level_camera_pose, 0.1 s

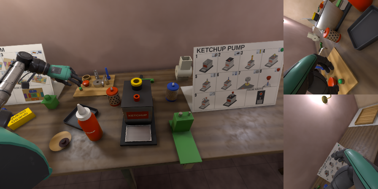R 386 -66 163, -59 37 72, 81 26 53, 96, tips 15 -12 123, 21 106 124, 4 106 125, -13 107 122, -28 104 102. L -385 439 539, 10 92 38, -99 8 6, 42, tips 15 -19 124, 24 -75 125, 6 -75 125, -9 -40 66, -22 -39 60. Base. Head 22 39. Camera 518, -3 70 71, 100 4 0
R597484291441537572581526553096t500500500i500500500m500500500r500500500l500500500 L404610385510592538401508506042t500500500i500500500m500500500r500500500l500500500 B500500500 E500500

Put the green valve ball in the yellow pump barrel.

R597483291 L403610385509592539400508506042
